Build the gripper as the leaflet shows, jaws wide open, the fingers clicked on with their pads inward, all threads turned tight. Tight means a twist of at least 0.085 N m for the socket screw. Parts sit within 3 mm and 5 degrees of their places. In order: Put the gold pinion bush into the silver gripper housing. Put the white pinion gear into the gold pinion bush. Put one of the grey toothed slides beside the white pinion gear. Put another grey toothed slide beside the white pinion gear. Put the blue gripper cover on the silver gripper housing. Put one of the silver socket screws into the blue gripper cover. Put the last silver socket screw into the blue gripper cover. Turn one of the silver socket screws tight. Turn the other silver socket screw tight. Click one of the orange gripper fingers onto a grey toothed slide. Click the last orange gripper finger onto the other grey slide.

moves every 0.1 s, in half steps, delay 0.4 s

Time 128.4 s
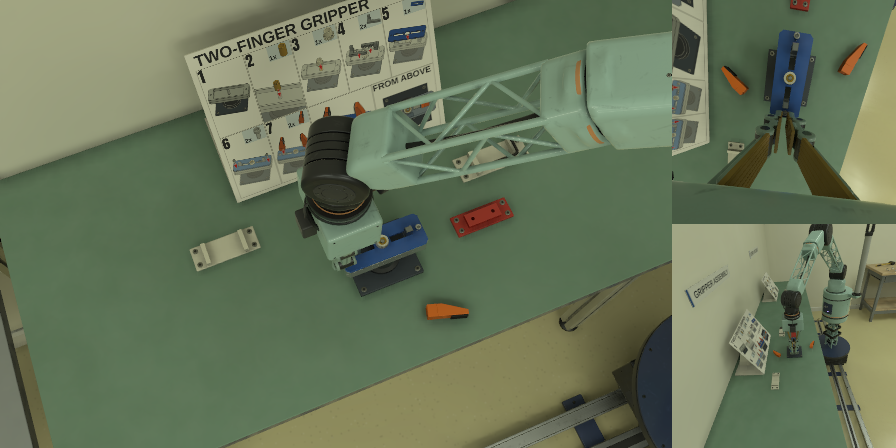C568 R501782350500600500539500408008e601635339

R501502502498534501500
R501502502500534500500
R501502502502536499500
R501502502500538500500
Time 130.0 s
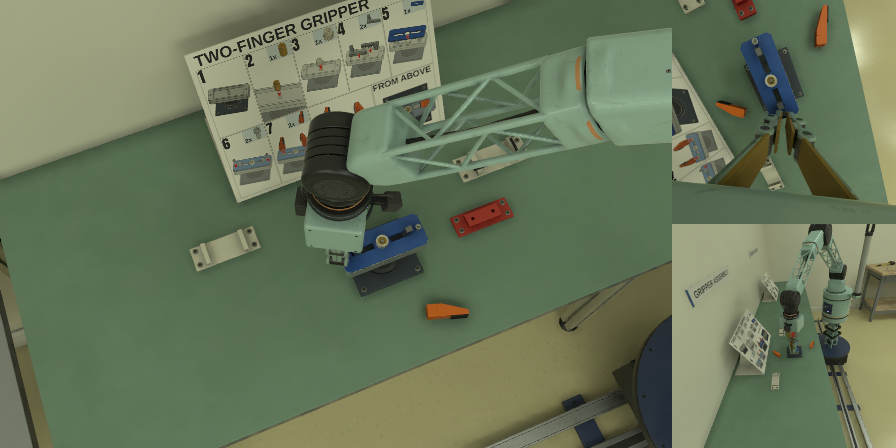C568 R501782352500600500487500401008e601635339

hold
hold
hold
R500500500500500500510
R500500500500500500509
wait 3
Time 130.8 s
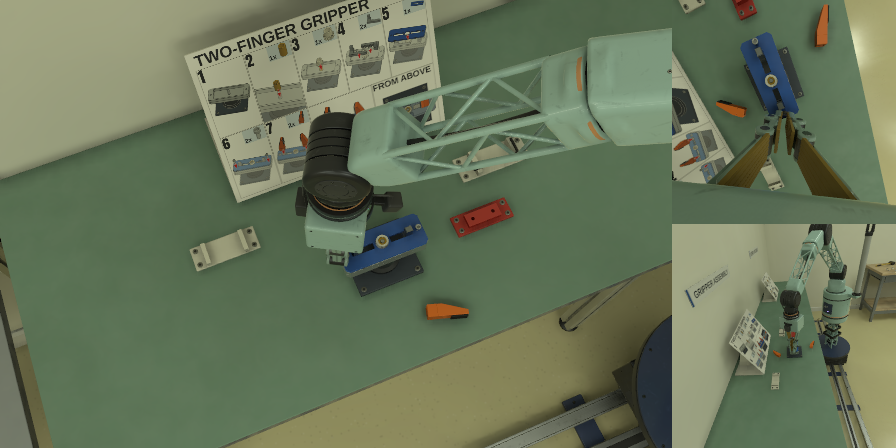C568 R501782352499600501488500401008e601635339

R500498500
R501494497499500498500
R502484499
R505476502500496500500
R512470505500488500500
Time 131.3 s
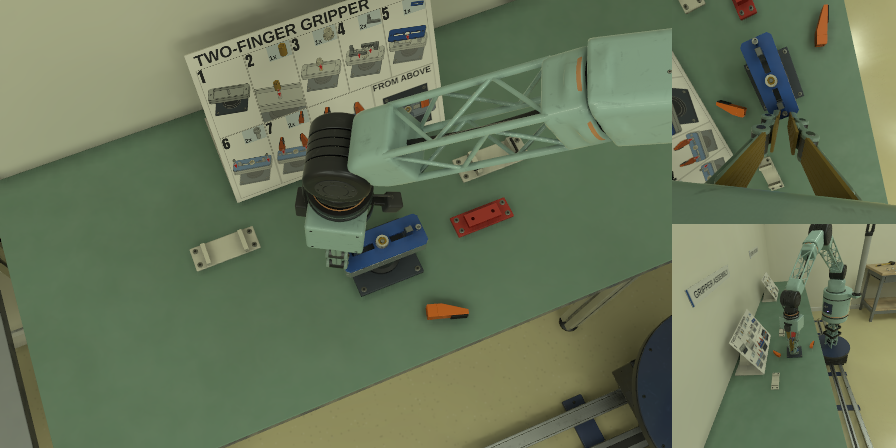C568 R501782352499600501488500401017e601635339

R518468509500482500515
R527472514500474500500
R535474516500468500500
R537484517499464498500
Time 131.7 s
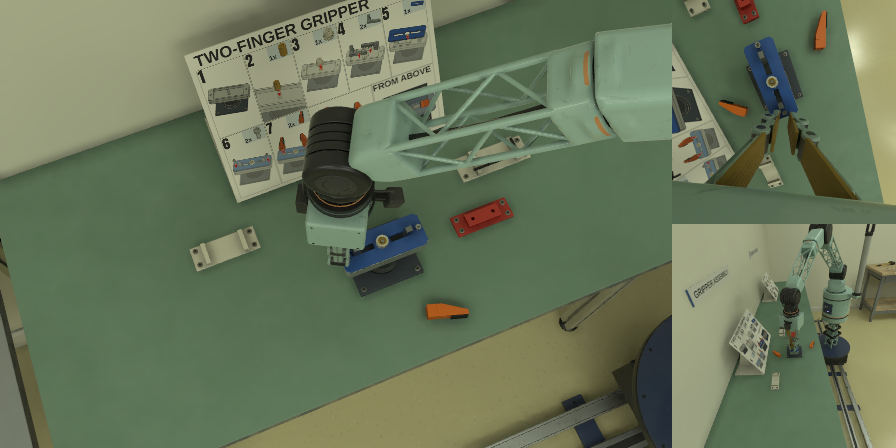C568 R502778352500600500490500401017e602633339

R537488517499462498500
R537494517501462497500
R540496518502462499500
R540500518502464499500
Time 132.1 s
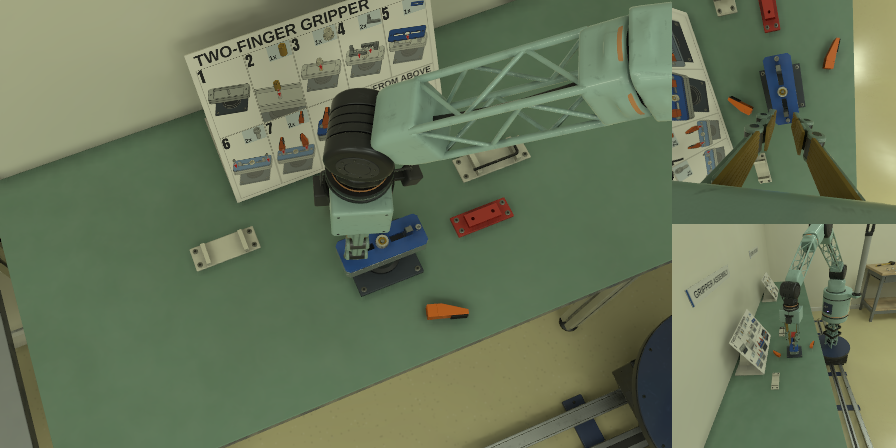C568 R508773355499600500511500401032e607626340

R538502519501464497500
R538504519501462497500
R538508519501462497500
R540512518500462500500
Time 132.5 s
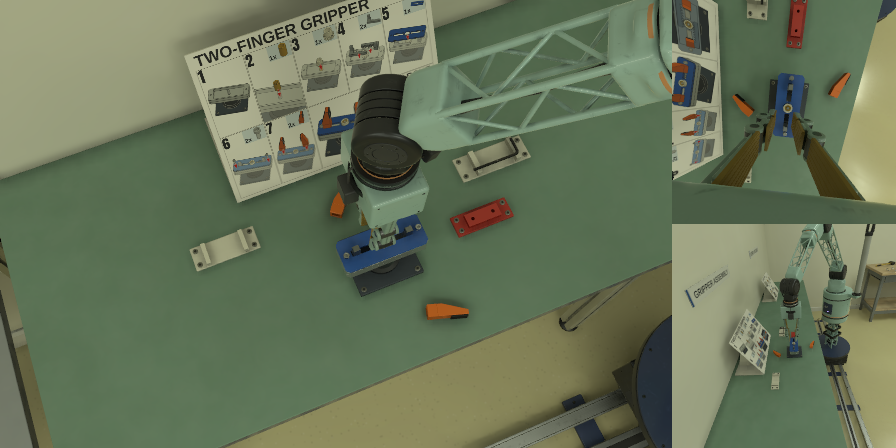C568 R518772359498600501542501409032e614618343

R537514517500464500500
R537518517502466499500
R535524516501466497500
R528528513501472497500
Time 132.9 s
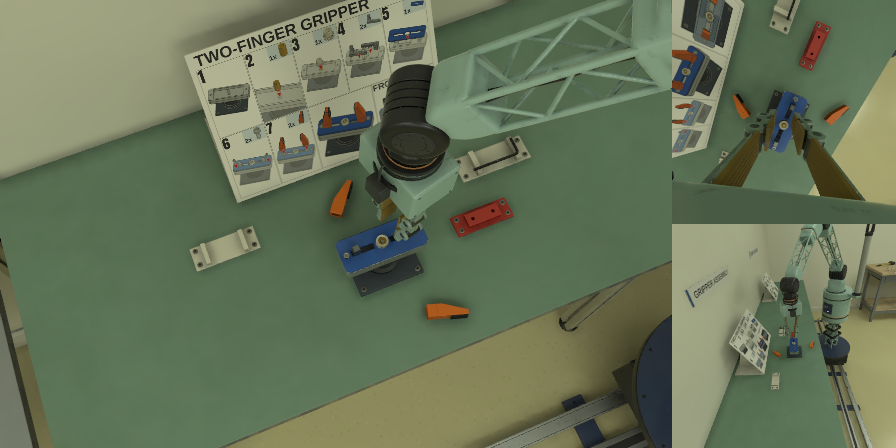C568 R525773362499600501563501422032e616615345

R520526510502480499500
R512520505500488500500
R504512505
R501508502
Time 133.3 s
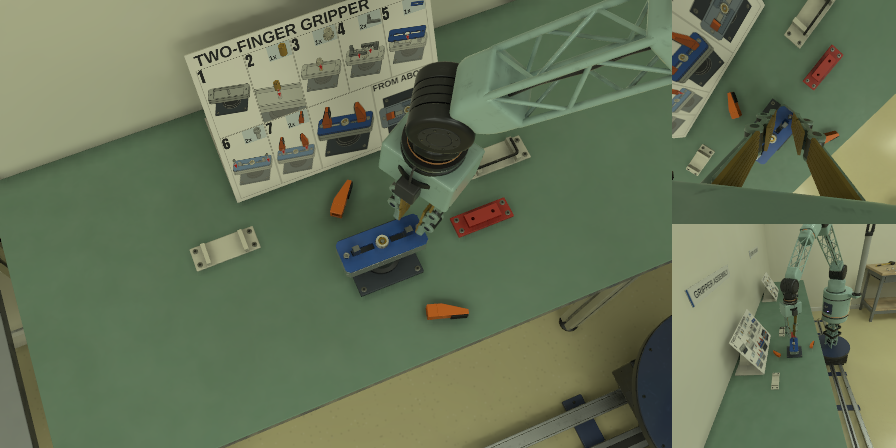C568 R533778366498600501582502443032e619613348

hold
R500500500502500499500
hold
hold
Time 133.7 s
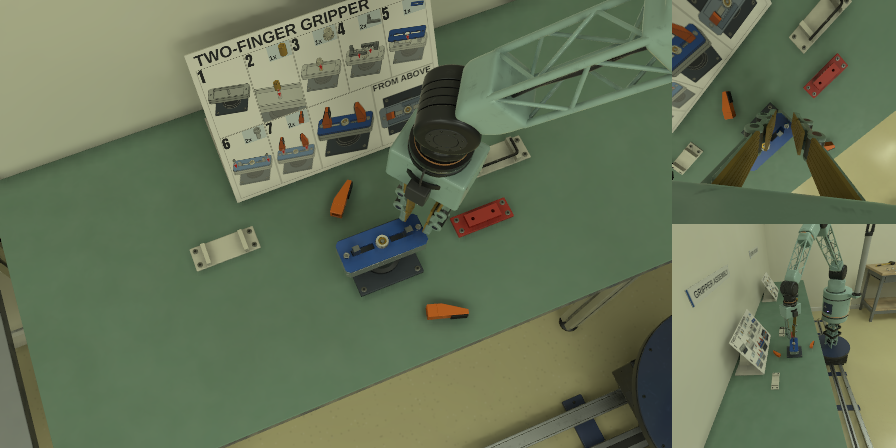C568 R535781367498600500585502448032e618614349

hold
R491500504
R482500504
R475500485
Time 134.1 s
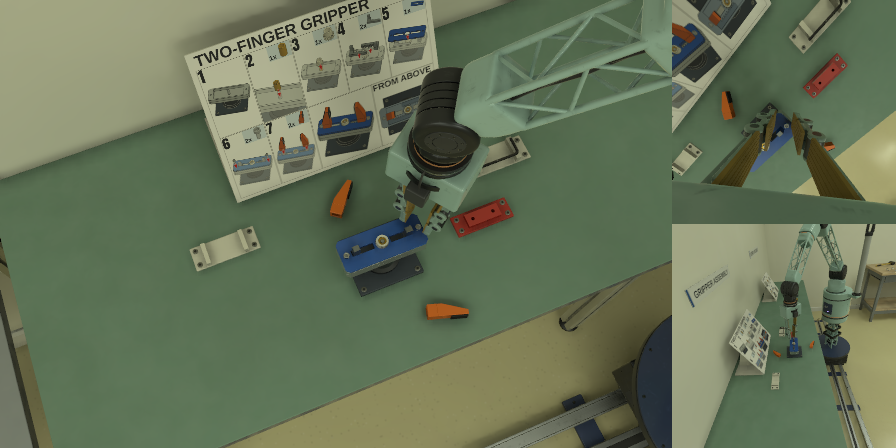C568 R535781367499600501585502448032e618614349

R472500465
R481500465
R500500482
R520500515
R526500536
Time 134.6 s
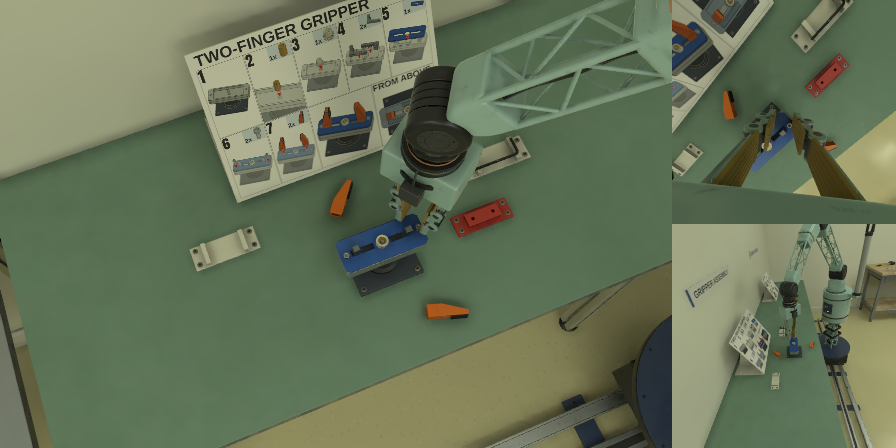C568 R532781366500600501585500448034e616617347

R510500535
R490498516498500501500
R475502485
R472500465
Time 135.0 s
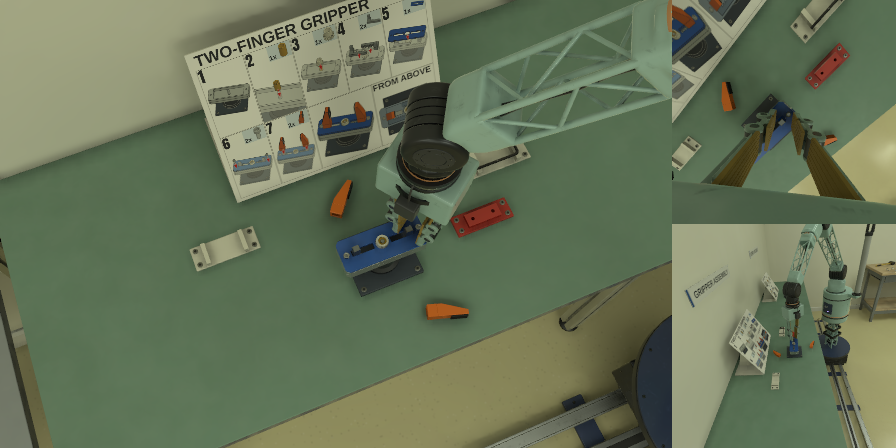C568 R533782364499600502585502448032e618615348

R481500465
R500500482
R520500513
R526500536
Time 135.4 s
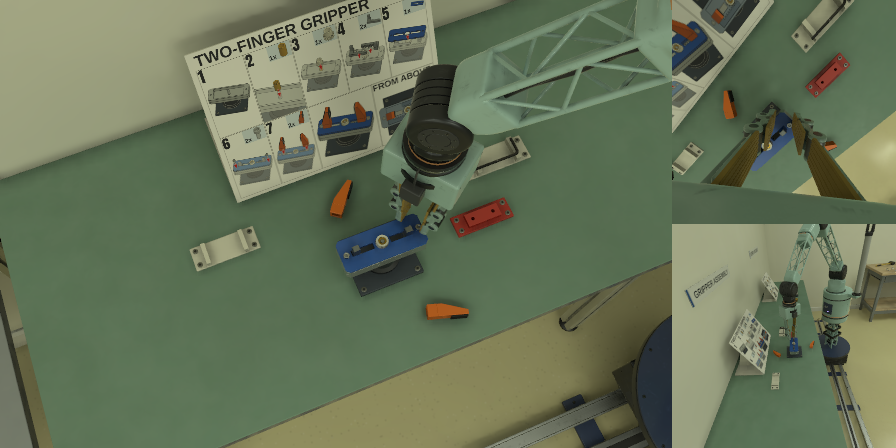C568 R532782366499600500585501448034e616616347

R511500537
R490498516
R476500483
R471500463
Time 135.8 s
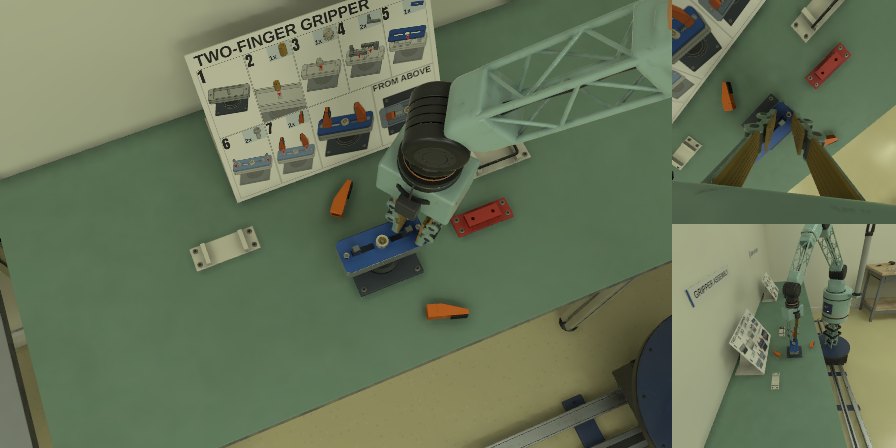C568 R533782364499600501585502448032e618615348

R481500465
R500500482
R520500513
R526500536
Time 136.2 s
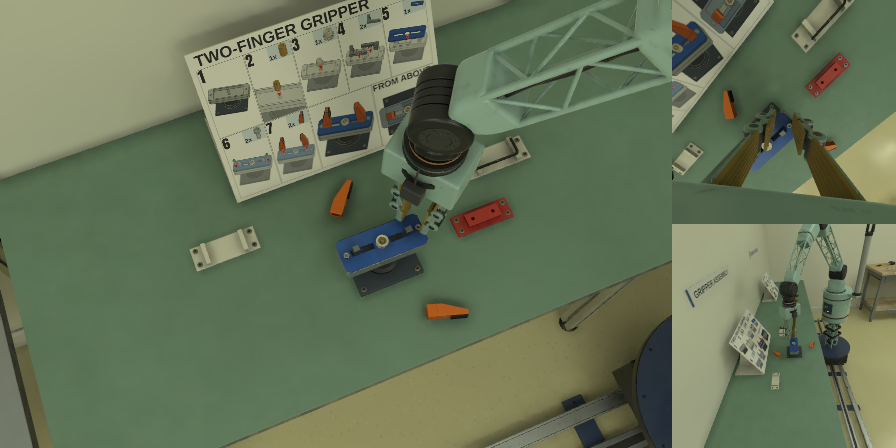C568 R533782367499600500585501448034e617616349

R510500535
R489500514
R476500483
R471500463
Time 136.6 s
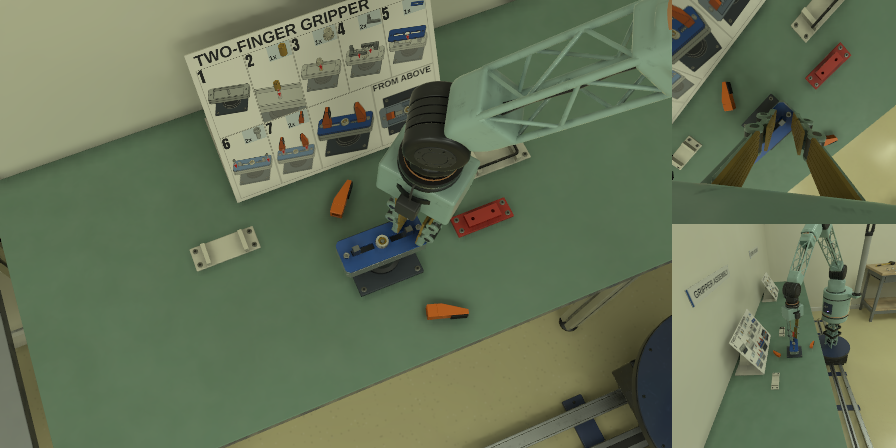C568 R532782363499600501585502448032e617615346

R482502464
R499502480
R520502513
R526500536
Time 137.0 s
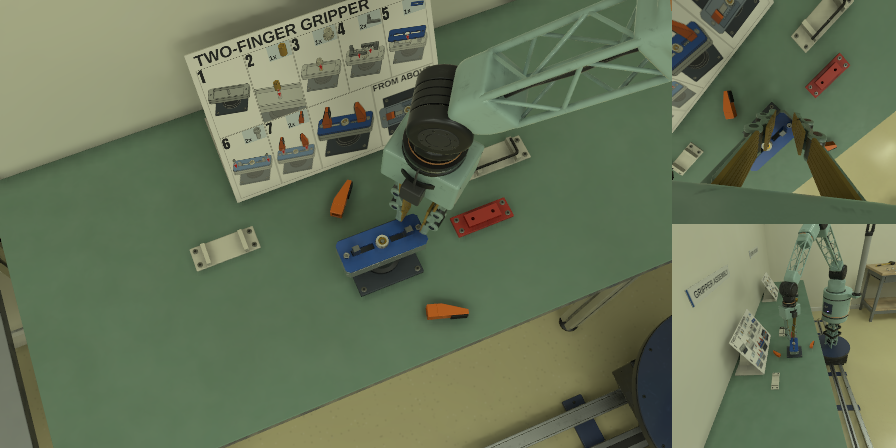C568 R532781366500600500585500448034e616616347

R511500537
R490498516
R476500483
R471500463
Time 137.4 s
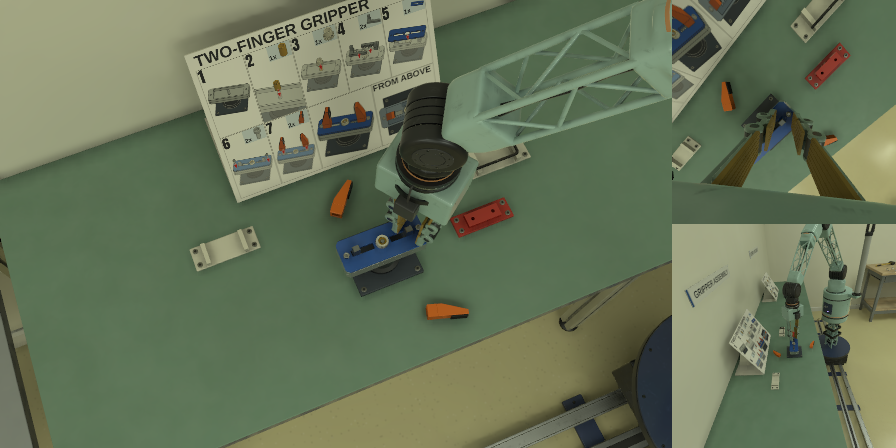C568 R532782363499600501585501448032e616616346

R481504465
R500502482
R520502513
R526500534
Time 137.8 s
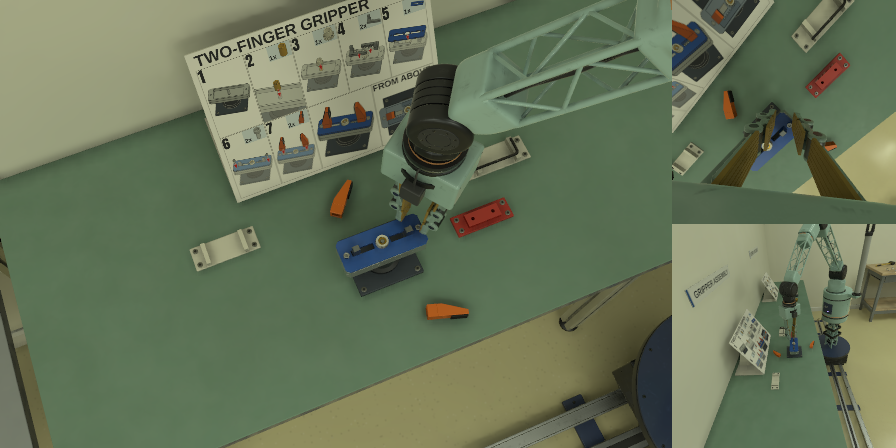C568 R532781366499600500585501448034e616616347

R510500535
R489500514
R476500483
R471500463
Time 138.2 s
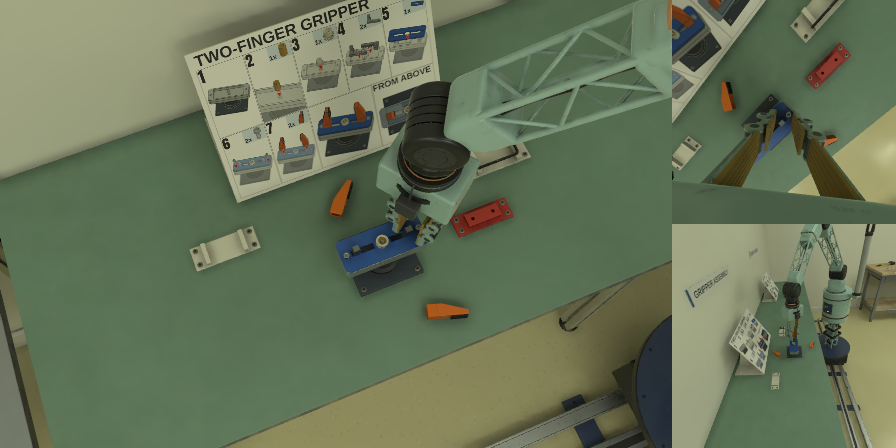C568 R533782364499600501585502448032e618615348

R481502465
R500502482
R520500513
R528500535
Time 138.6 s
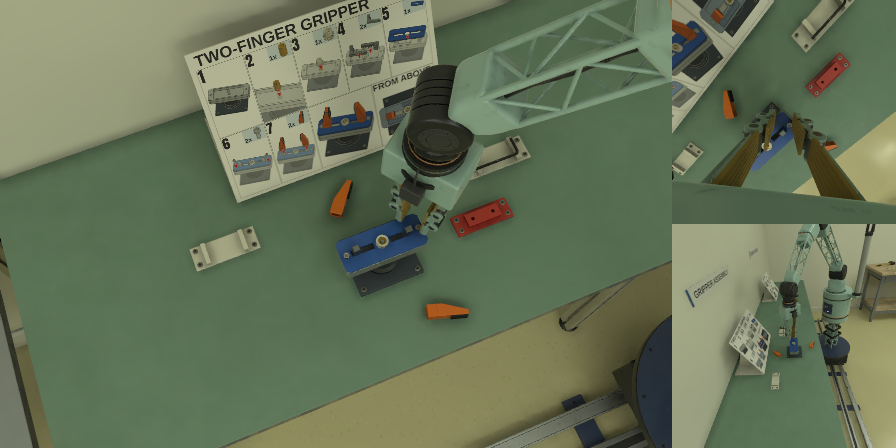C568 R532782366499600500585500448034e616616347

R519500531
hold
hold
R500500500
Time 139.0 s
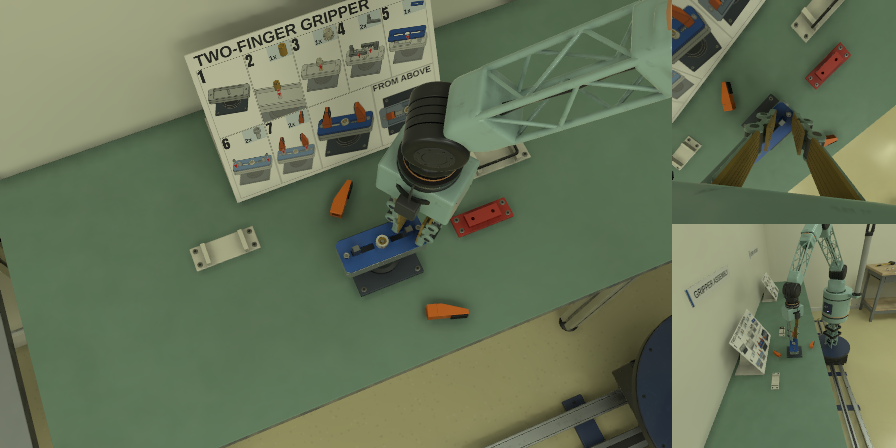C568 R533782364499600501585502448032e618615348

hold
R493500504
R482500504
R475502485
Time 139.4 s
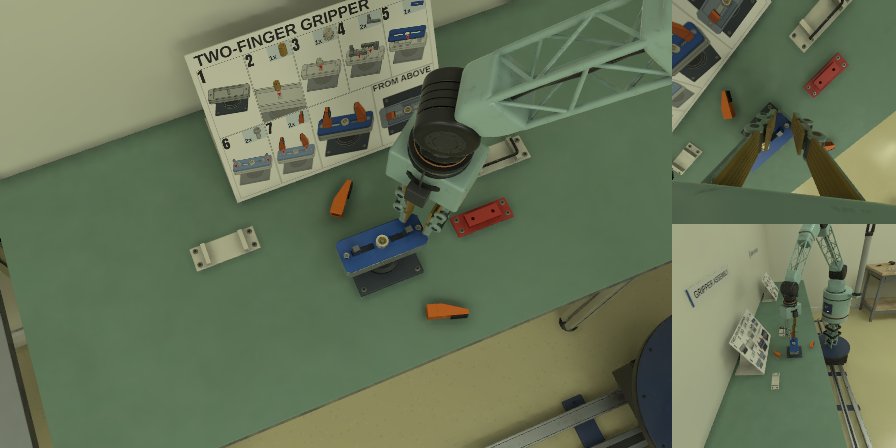C568 R535782367498600501585502448032e618614349

R472502465
R481504465
R500500482
R520500513
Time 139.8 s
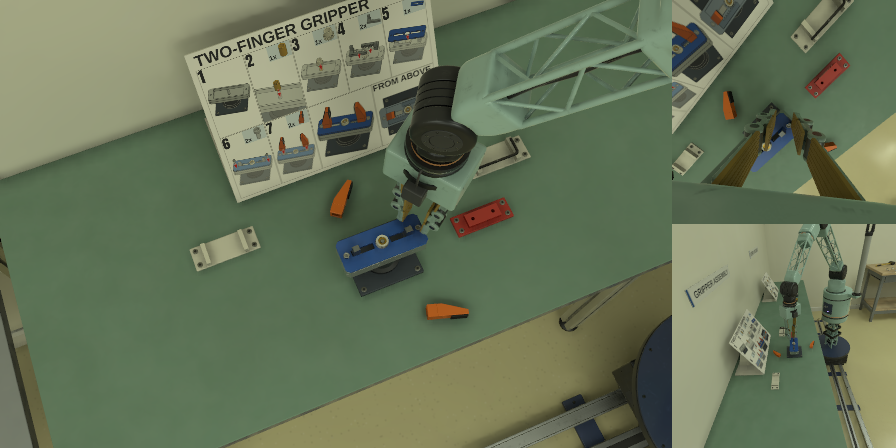C568 R533782368499600501585501448033e617615349

R526500536
R511500537
R490500516
R476500483
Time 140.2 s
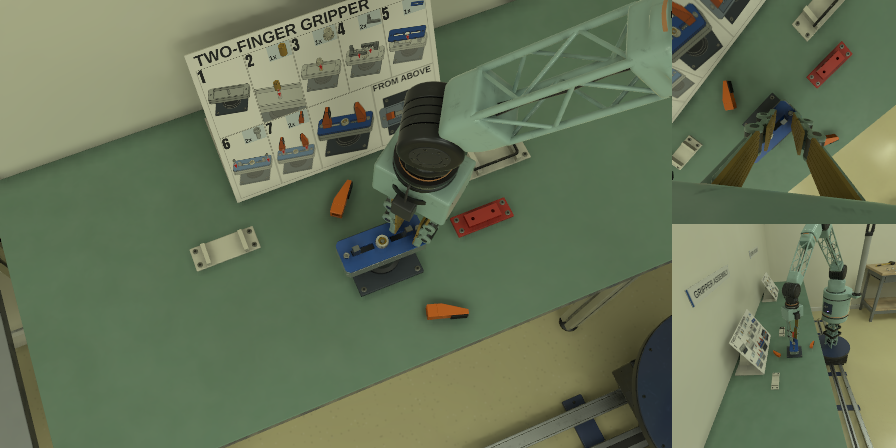C568 R531782362499600501585501448032e617615346

R471502463
R481502465
R499502480
R520500513
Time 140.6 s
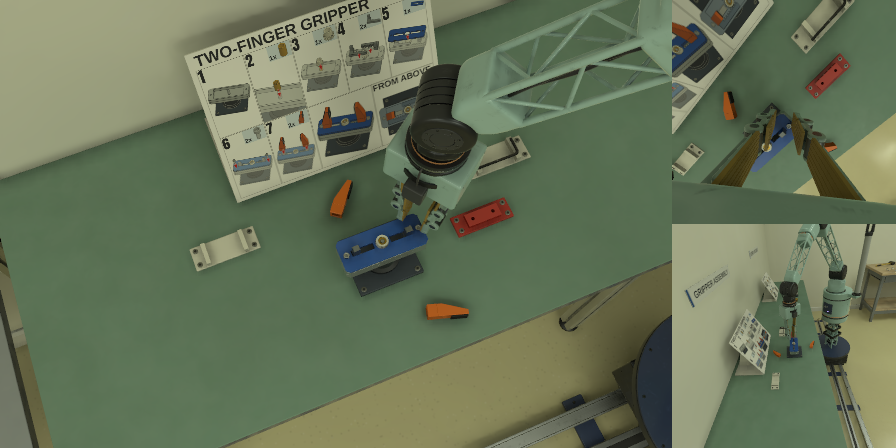C568 R533782368499600500585501448033e617616349

R526498536
R511500537
R490500516
R476500483
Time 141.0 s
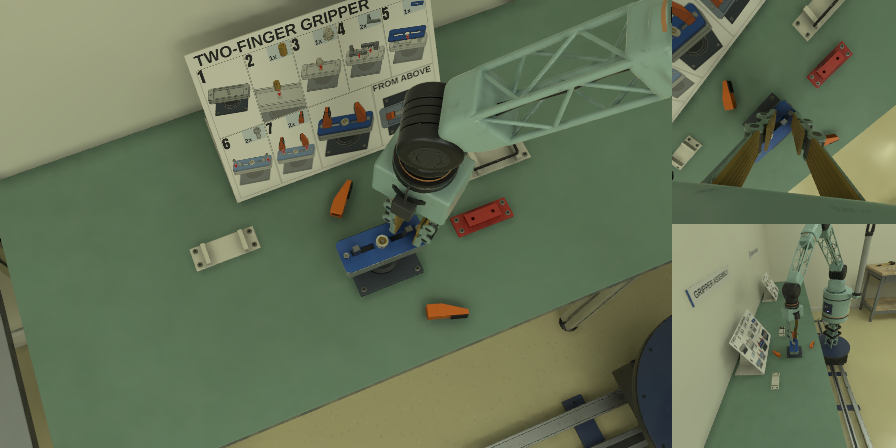C568 R531782362499600501585501448032e616616346

R471500463
R481500465
R500502482
R520500513
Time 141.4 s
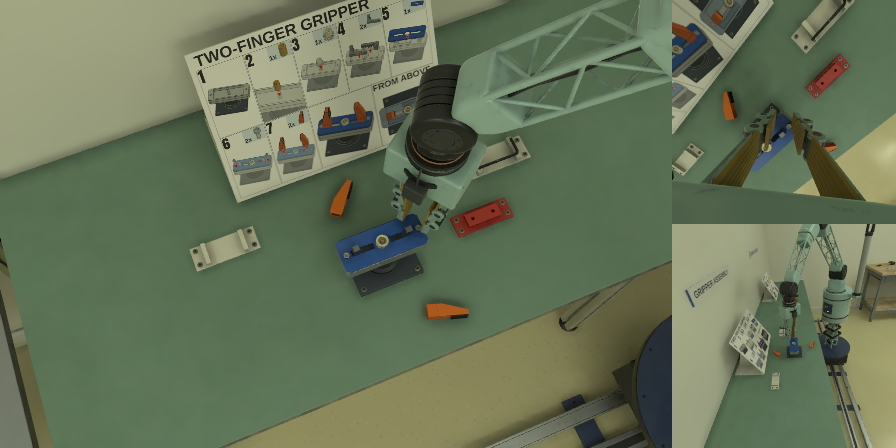C568 R534782368499600500585501448033e618615349

R526500536
R510500535
R489498514
R474500484
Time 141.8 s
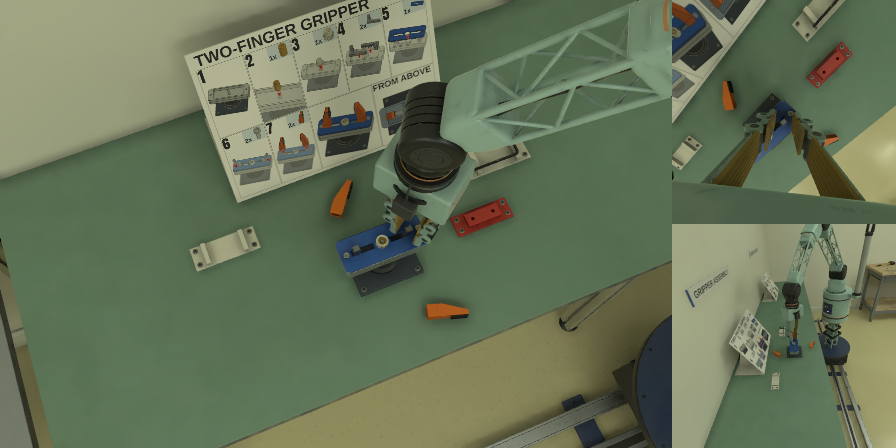C568 R531782362499600501585501448032e616616346

R471500463
R481500465
R499500480
R520500513
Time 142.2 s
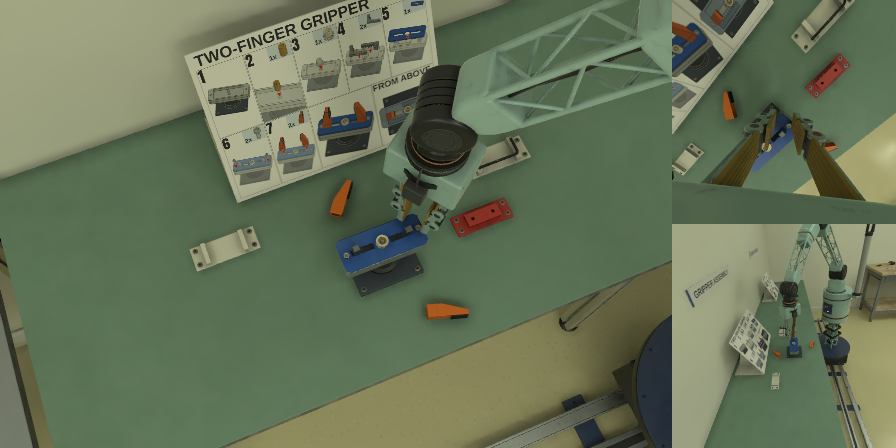C568 R533782368498600500585501448033e618615349

R528500535498500501485
R524504526
R514504502496500497500
R507504492
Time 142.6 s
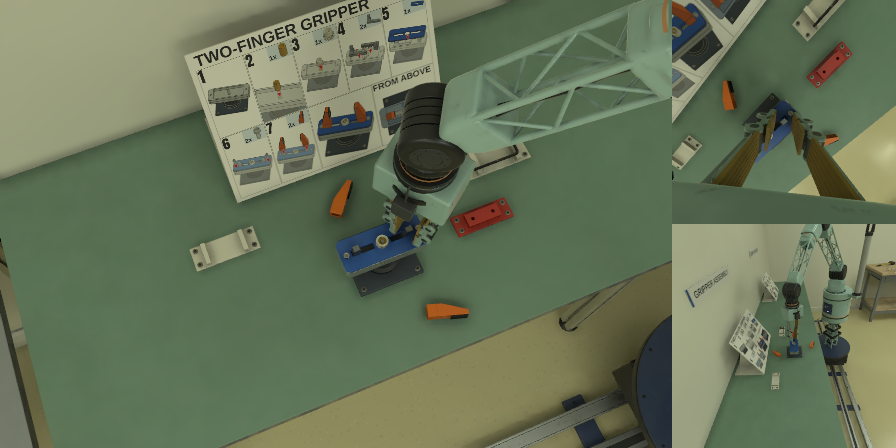C568 R531782362499600501585501448032e616616345

R501502497501500497500
hold
R500502500500500500483
hold
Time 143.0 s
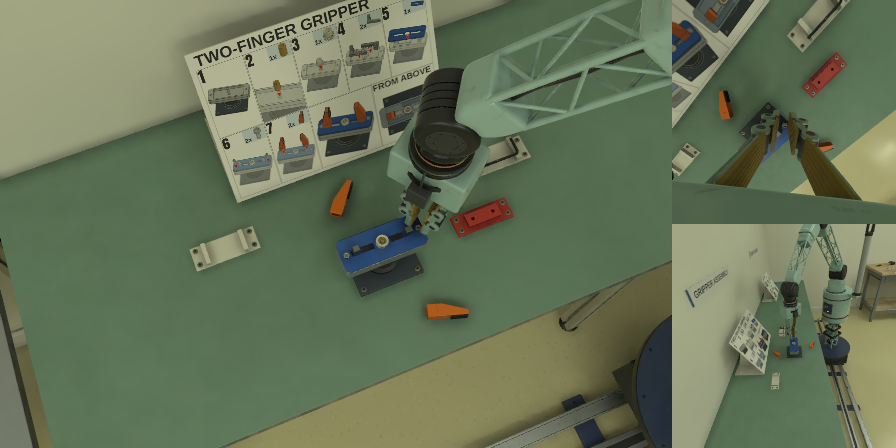C568 R536782366499600499585500448017e618615349

hold
hold
hold
hold
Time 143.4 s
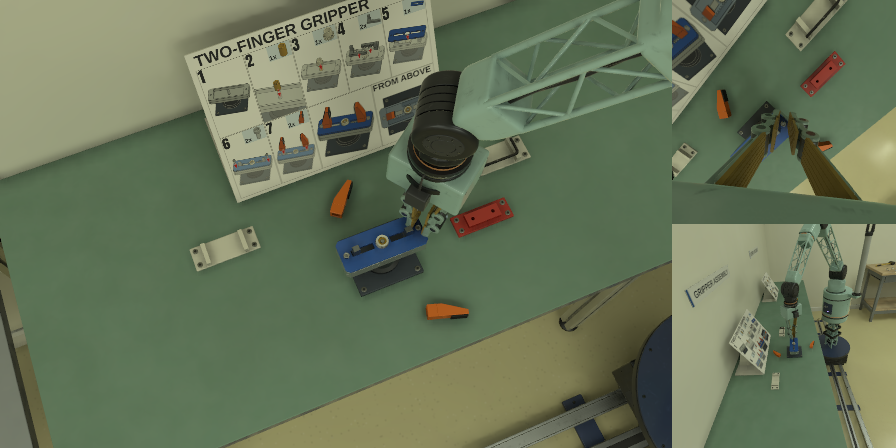C568 R536783366500600500585500448017e618615349

R500500500500502500500
R502500499500514500500
R503500496500528500500
R503500496500534500500
R503500496499534498500
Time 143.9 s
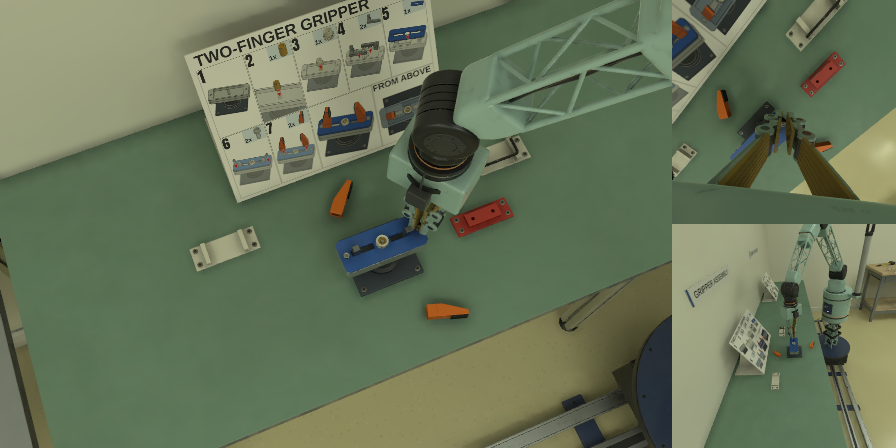C568 R536783366500600500585500448008e618615349

R503500496499534498500
R503500496499534498500
R503500496500534500500
R503500496500534500500
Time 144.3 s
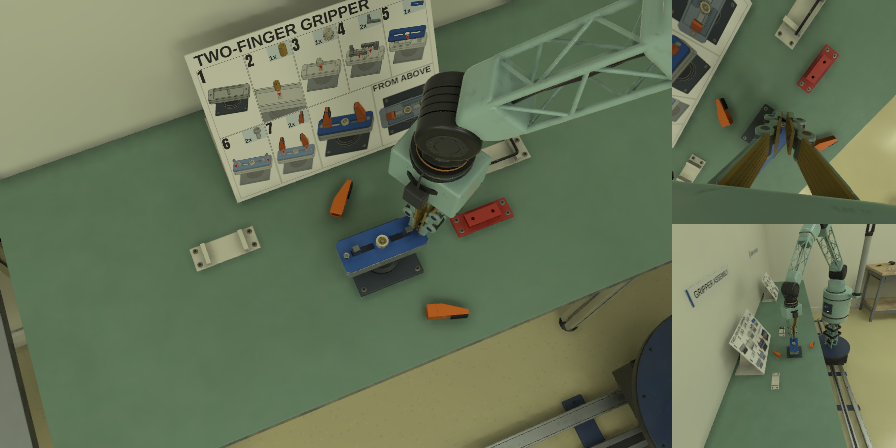C568 R536783366499600500576501435008e618614348

R503500496500534500500
R503500496497532499500
R501500497497520499500
hold
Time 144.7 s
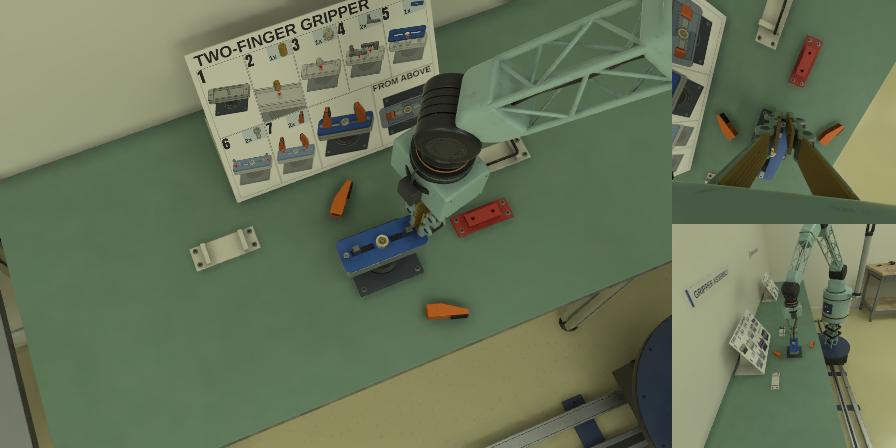C568 R537783365500600500555501416008e618614348

hold
R501500497500514500500
R502500495500528500500
R502500495500534500500
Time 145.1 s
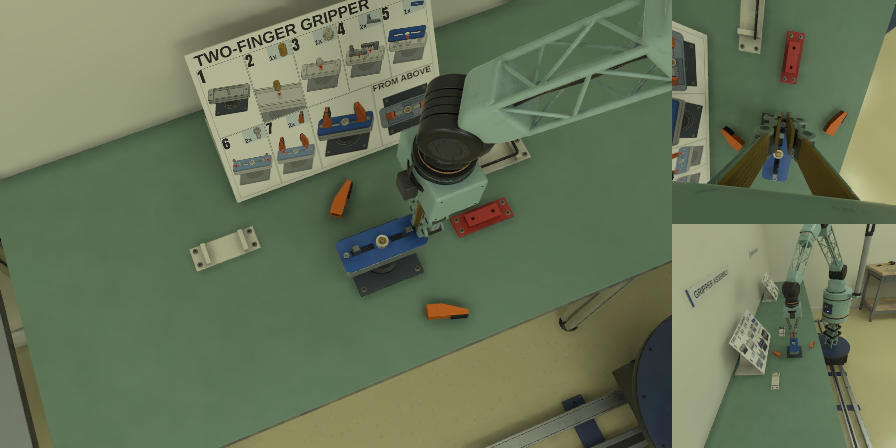C568 R537783365500600500538500408008e618614348

R502500495499534498500
R500502496499534498500
R500502496499534498500
R500502496497534499500
